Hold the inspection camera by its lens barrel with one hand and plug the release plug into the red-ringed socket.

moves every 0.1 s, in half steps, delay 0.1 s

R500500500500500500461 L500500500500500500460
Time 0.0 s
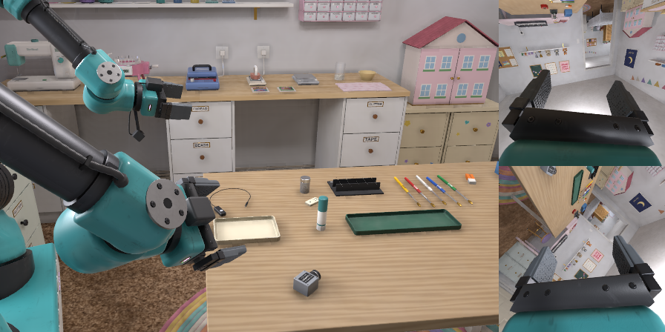C523 R491579388561535571461436566094 L462570516590521537468475591094

R504504506498498498500 L502502502502500502460
R513512515494494496500 L504506504504500504460
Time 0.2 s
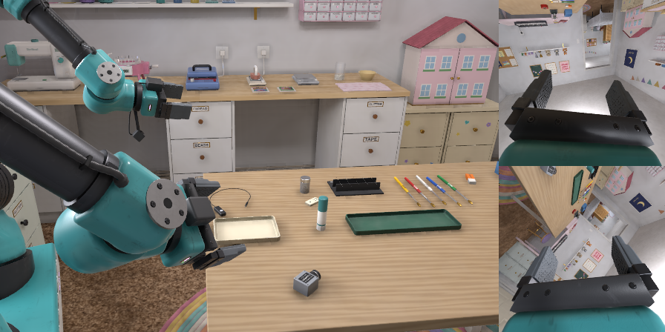C523 R491579388561535571461436566086 L462570516590521537468475591086

R523522531490488494500 L508512506506498506460
R534532545486482493500 L512516507510498510468
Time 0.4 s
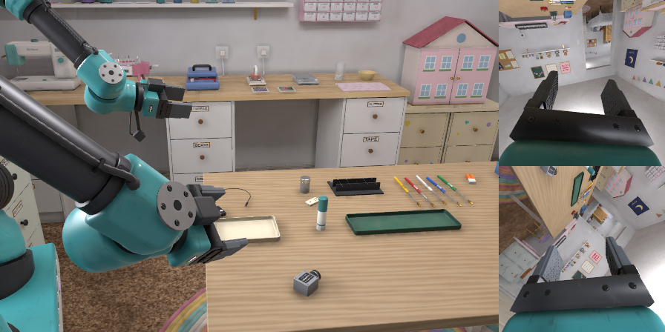C523 R493581391560537571458439567068 L463571517590522538469472591068

R542540554482478491500 L516522509513498513500
R547544562479474487500 L519526513515498515500
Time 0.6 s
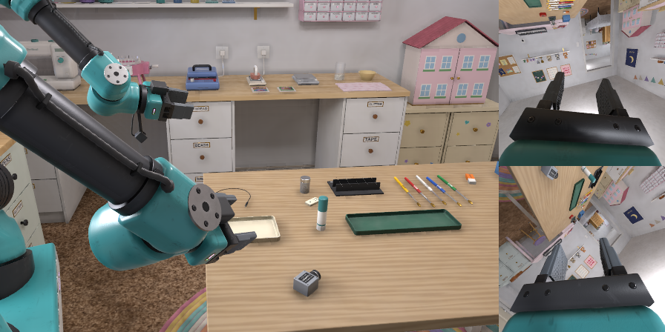C523 R497585396555539573451444567055 L464573518589524540469467589050

R549548564479472485500 L521530515517498519500
R549548564481472485500 L523530515519498519500
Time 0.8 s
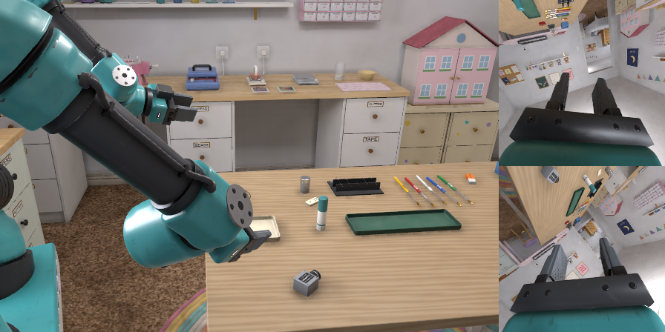C523 R502590403550542576441452565055 L467577519587527542471460587041

R551546564481472485500 L523532513517500521500
R549546562481472483500 L521532513515500523500
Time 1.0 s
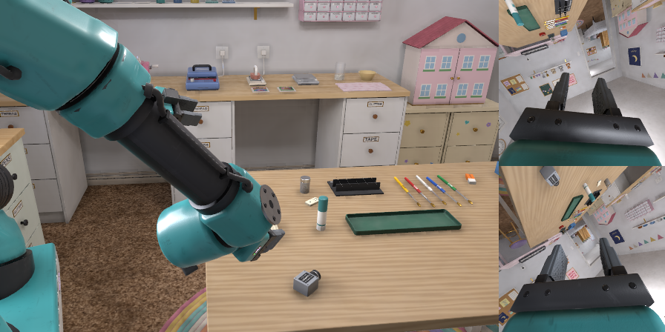C523 R508596411544545578431461561055 L469580521584531544474451583041

R547546560483472483500 L521532513515500523500
R545546558485472483500 L523530513515502523500
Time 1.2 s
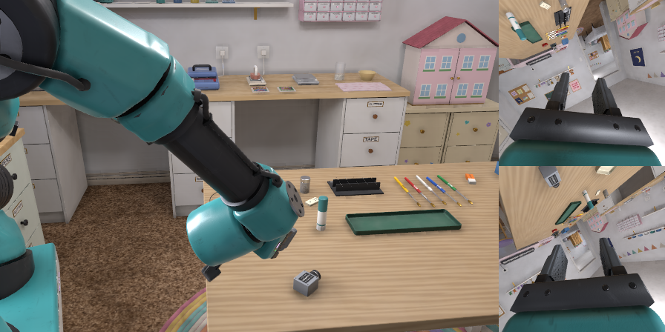C523 R513601418538548579423470556055 L471584522581536546478445580041

R542546556485472483500 L521530515515502523500
R542546554485472483500 L521530513513502523500
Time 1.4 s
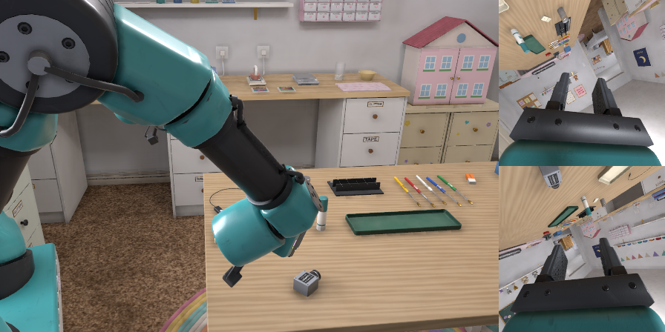C523 R518606424533549580415478548055 L474587524578540548484438577041

R536538546485470483500 L521530513511504524500
R523528531487470483500 L521530513511506524500
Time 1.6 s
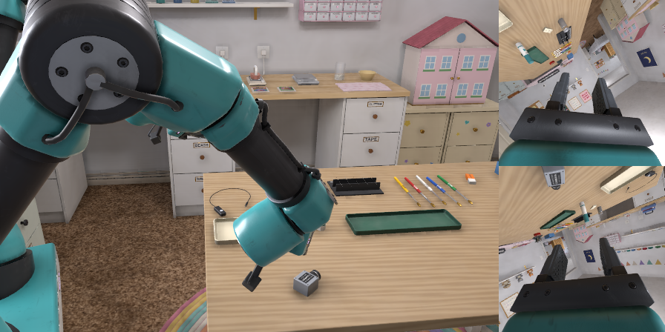C523 R522611430527552581409487539055 L476590525575545549491434574041

R511516518487470483500 L519530513511506526500
R502506508487470485500 L518530511509504526500
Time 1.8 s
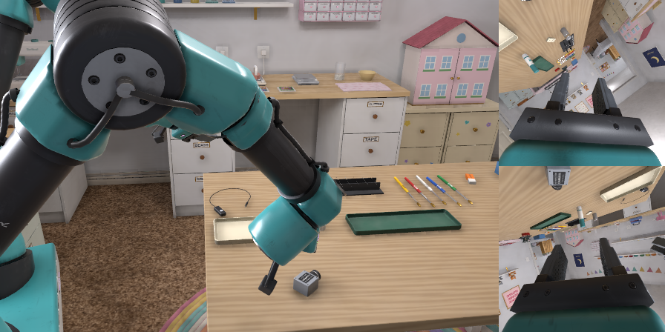C523 R524614433521554581404495528055 L478594527571549550499430571041

R498502504487468485500 L518530511509506526500
R498502500489468482500 L518528511509508526500
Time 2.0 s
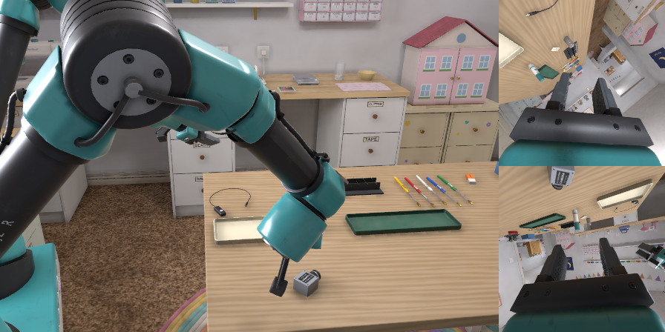C523 R524614434514557581401502516055 L480597528567555550507428569041

R500502500489468482500 L518528511507508526500
R498502500487470485500 L517528511505508524500
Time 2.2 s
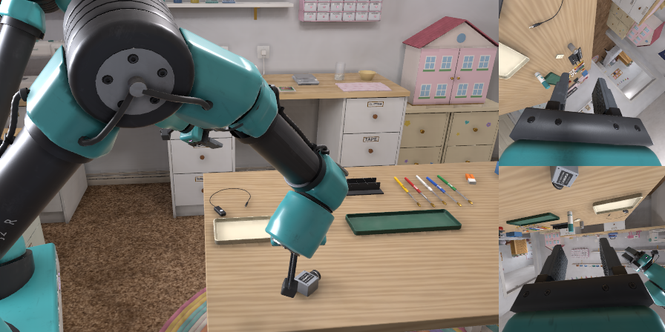C523 R524614433508559580400509504055 L482600529563559550517427566041

R498502500487470485500 L517530511505508526500
R498504500489468482500 L516528509505510526500
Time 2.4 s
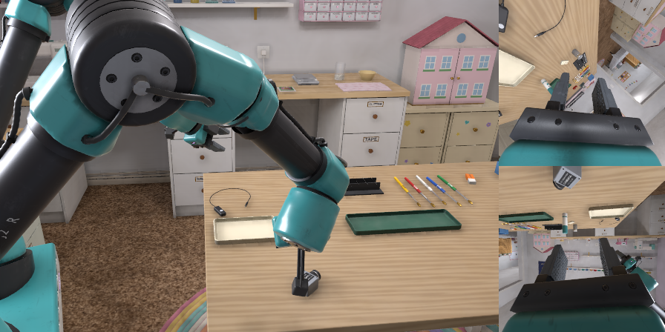C523 R524614433503563578401515492055 L484604531559564550525427564041

R498504500489468482500 L516530509505510526500
R498502500487468485500 L517528511503512524500
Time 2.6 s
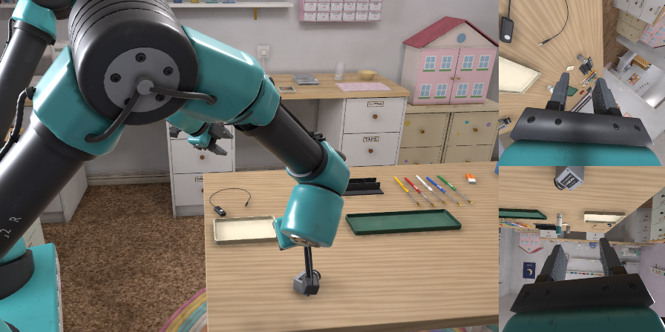C523 R524615433497566576405521478055 L486607532554569549535429561041

R498504500487470485500 L516528509501512524500
R498504500487470483500 L514526509501512524500
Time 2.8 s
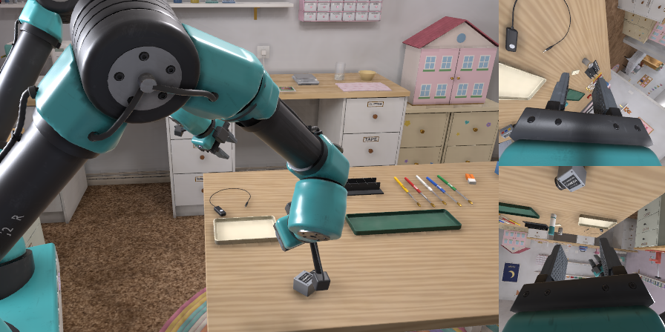C523 R523615433492569572409525466055 L488610533549573547544432559041

R500502500489468482500 L514528507501514524500
R500502500489468484500 L514528509501514524500
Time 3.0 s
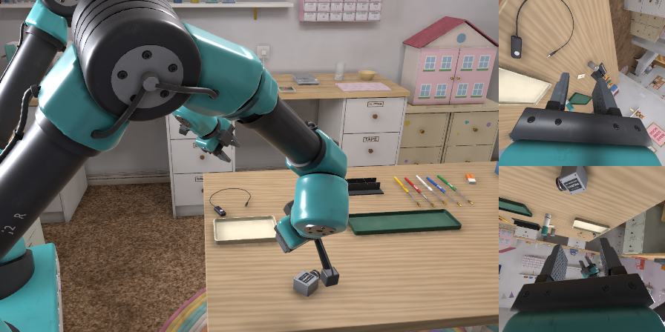C523 R523615433489573567416530454055 L489613534544577545553437556041

R500504498487468485500 L514528509501514524500
R500502498487470483500 L512526507499516522500
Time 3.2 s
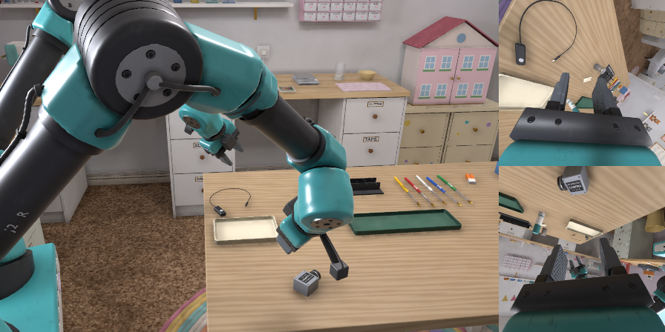C523 R523616433485576563424532443055 L491616535539581543561442553041

R500502500491478486500 L510520506499512516500
hold
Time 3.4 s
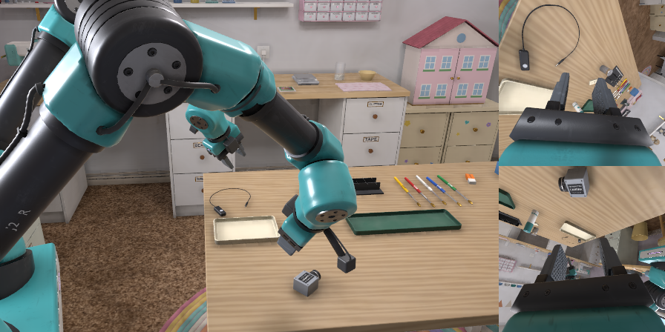C523 R523616433484580558433534434055 L492619536535584541569447550041

hold
R500500500500500500500 L498498500500500500500
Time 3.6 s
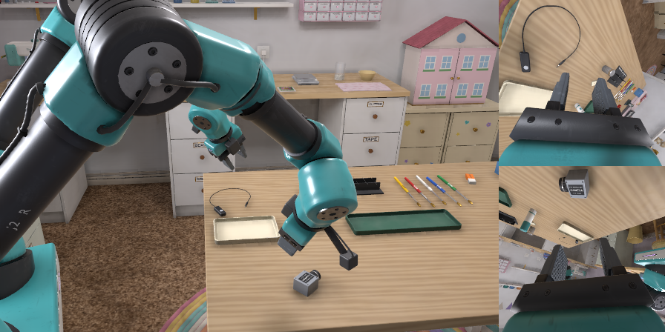C523 R523616433484581557435535432055 L493620536534585541570448549041

hold
R500500500498496500500 L502502500498502502500
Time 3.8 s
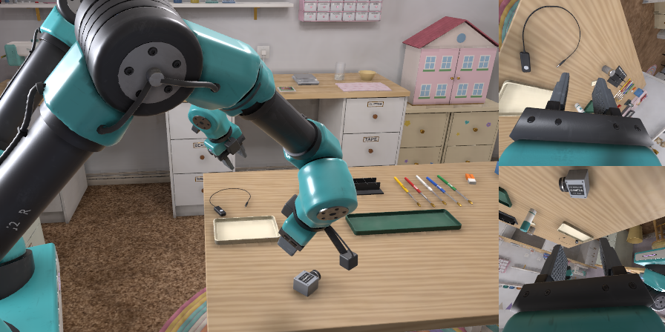C523 R523616433484581557435535432055 L492619536534585541570448549041

R500502500494484492500 L506514504498508510500
R500502500491474486500 L510524508497514518500
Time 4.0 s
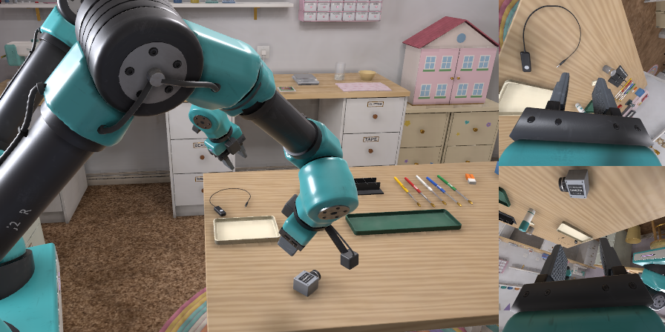C523 R523616433483581555438534430055 L493620536533586539572450548041

R500502500489470484500 L512526507497516522500
R500502498487468483500 L512526505495518520500
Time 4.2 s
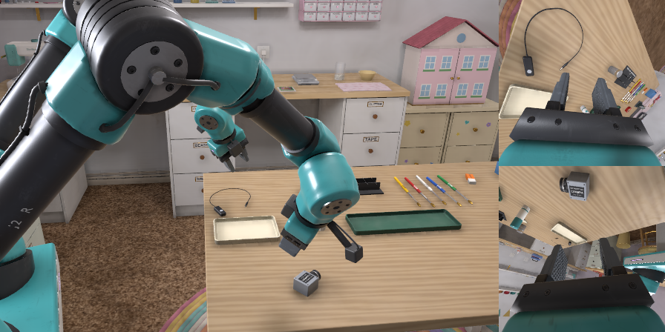C523 R523616433482584551448535422055 L494623537528589537578457545041

R500504498487468483500 L510526506495518520500
R502502498489468484500 L510526506495518518500
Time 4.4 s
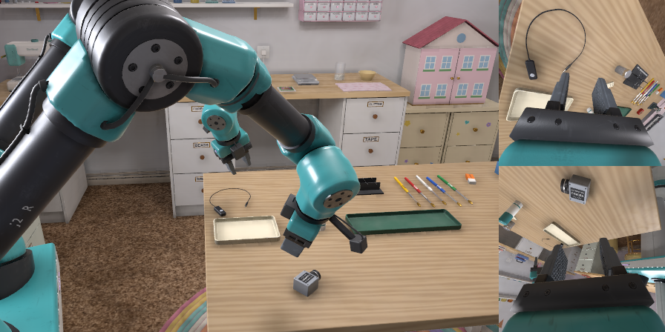C523 R523617432482588544461535415055 L495626538524591533584464540041

R502502498489470484500 L510524506493520518500
R502504500487470483500 L510526506493520518500
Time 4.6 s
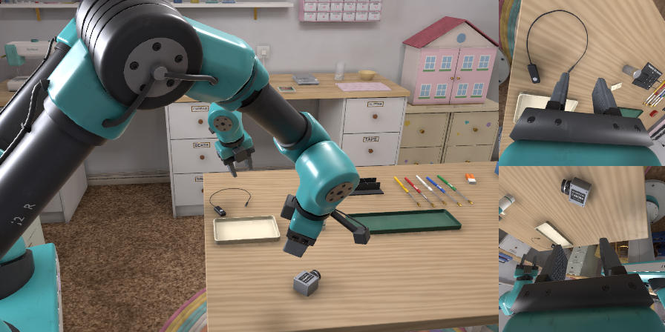C523 R524617432482591538474533409055 L496629538519594529589471534041

R506508504487468483500 L510526504493520516500
R513514511489468484500 L508526504493520514500
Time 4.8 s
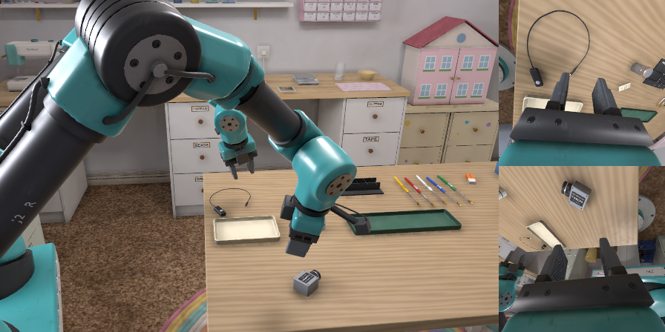C523 R524618432484593532487530406055 L498632539515596525594478528041

R523528525491466486500 L508524506493522514500
R532538537491466486500 L508524504491522514500
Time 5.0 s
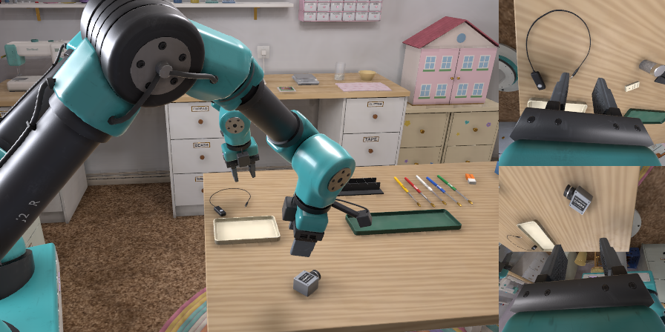C523 R526619434486595527500527404055 L498634539511597522597484521041

R534544539491466488500 L508524502491522512500
R532542535491466488500 L506524502490522510500
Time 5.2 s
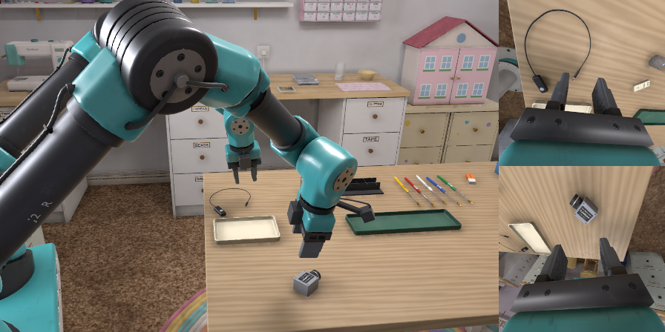C523 R529624438487597522515523404055 L499637539507598517599491513041

R529542531491466488500 L506524504490524508500
R525540527491466488500 L504524502490524508500
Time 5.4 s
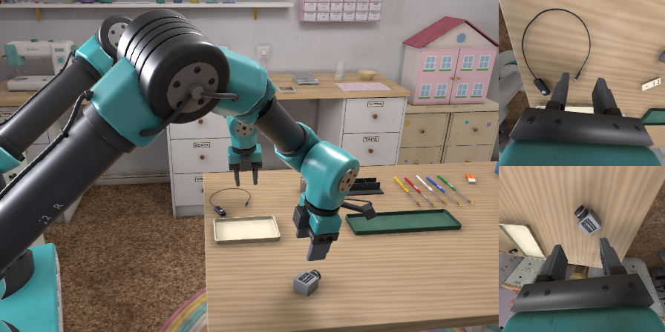C523 R533629442489598517529520406055 L500640540505599513600495504041

R523540525491466488500 L504522500490524508500
R519540521491466488500 L502522500490522506500
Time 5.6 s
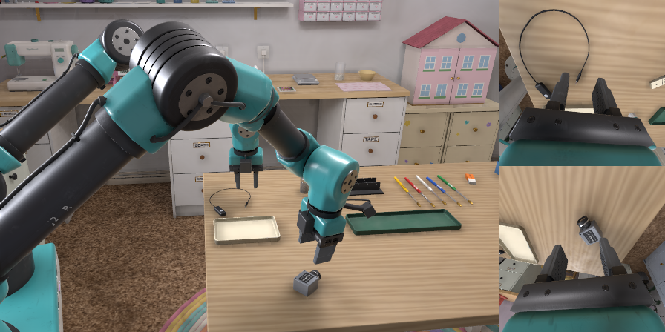C523 R536633445491599512541515410055 L500642540503600509600498495041

R517538517491464488500 L502520500490520504500
R513538513490466490500 L502516500492518502500
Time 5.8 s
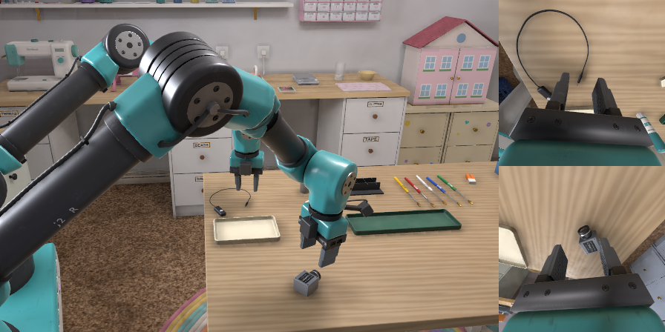C523 R538638447493599508554510416055 L501645540501600505599500487041

R508532508492472492500 L500512500494514502500
R506526504494476492500 L500508500496510500500
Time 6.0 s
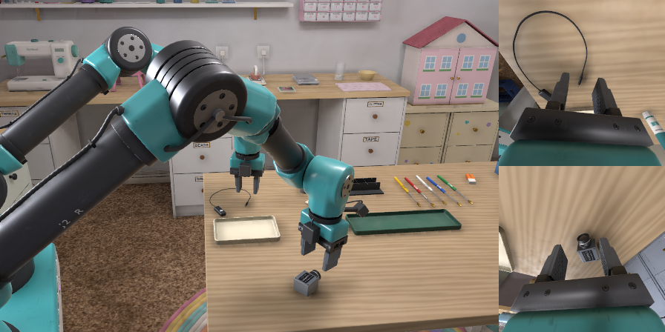C523 R539642449496600504564505423055 L501646540500600502598500480041

R504518500494482494500 L500506498498506500500
R500510500496488496500 L500504500498504500500
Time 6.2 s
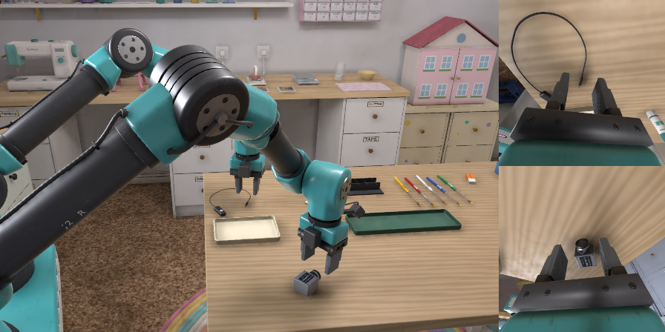C523 R539644449498600501571502429055 L501647540500600501597500477041

R500506500498494498500 L500502500498504500500
R500504500500496498500
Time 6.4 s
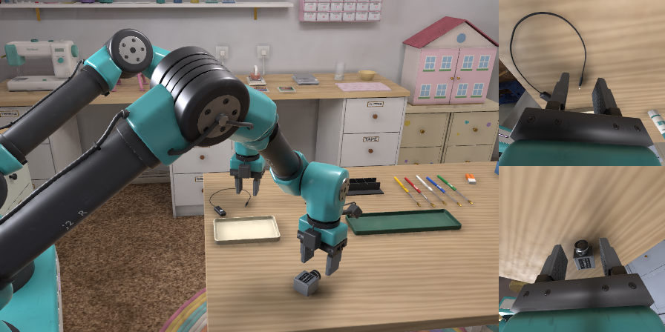C523 R539645449499600500573500432055 L501648540500600500597500475041

hold
R500502500500500500500
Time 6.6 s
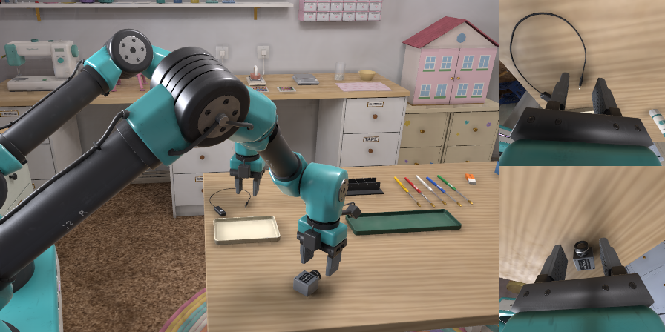C523 R539645449500600500574500433055 L501648540500600500597500475041

hold
hold
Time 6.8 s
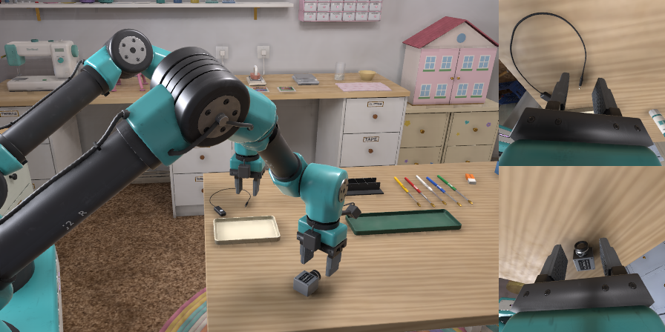C523 R539646449500600500574500433055 L501648540500600500597500475041

hold
R498514500500500500480 L502516498500500500479
R498528502 L502532496
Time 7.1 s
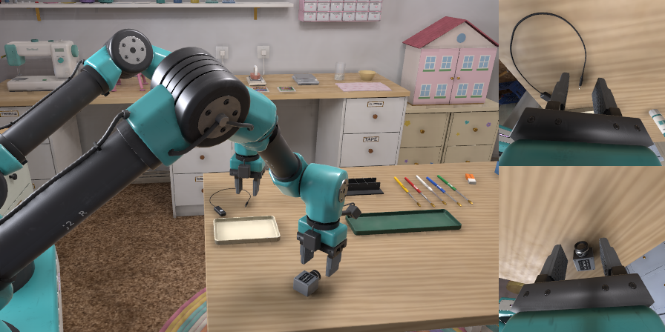C523 R539646449500600500574500433055 L501648540500600500597500475041

R496532500 L502536496
R496526498500502500500 L502528498500498500500
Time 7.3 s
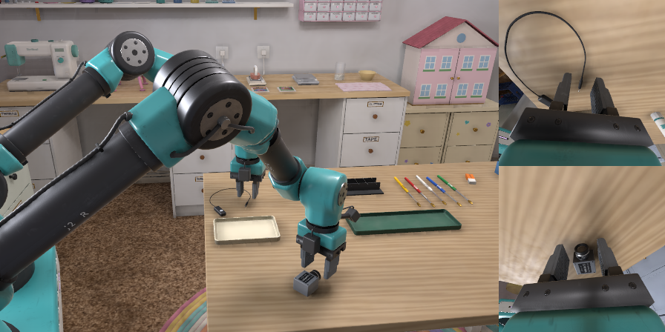C523 R539649449500600500574500433044 L501651539500600500597500475030

R496520498 L500520498
R496514498 L500514500
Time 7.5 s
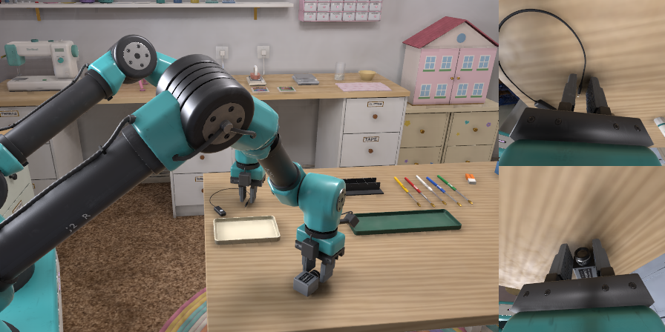C523 R539652449500600500574500432035 L501654539500600500597500475020

R498508498 L500508500
hold
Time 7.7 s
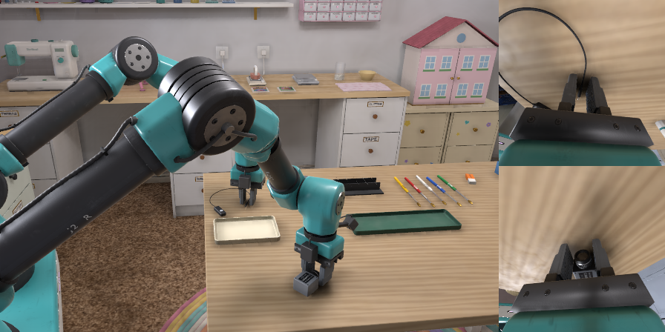C523 R538653449500600500574500432035 L501656539500600500597500476020

hold
hold
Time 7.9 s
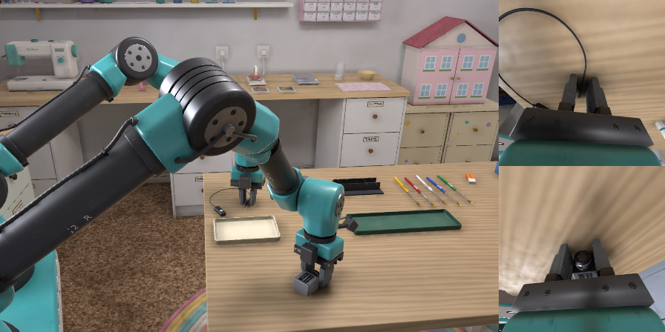C523 R538654448500600500574500432035 L501656539500600500597500476020

R500500500500500500465 L500504500500500500480
hold
hold
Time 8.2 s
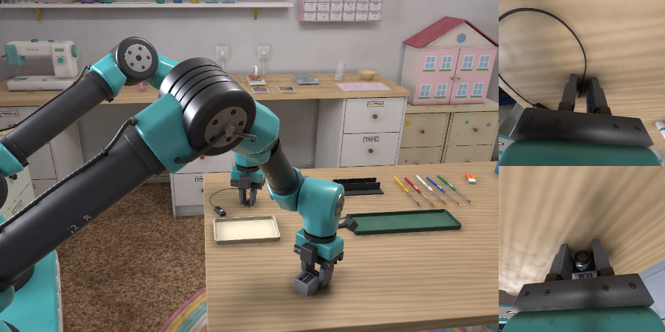C523 R538654448500600500574500432031 L501656539500600500597500476016

hold
hold
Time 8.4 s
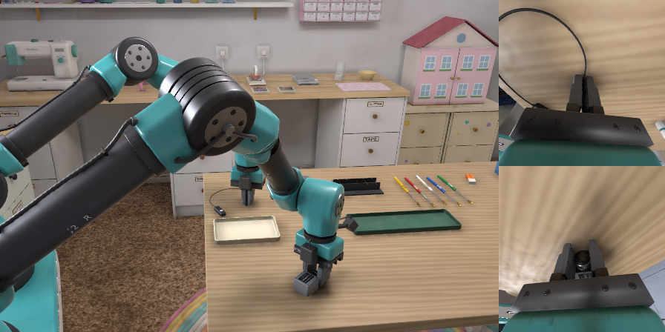C523 R538654448500600500574500432025 L501656539500600500597500476005

hold
R498494502 L498494498
R494482506500500502500 L496480494
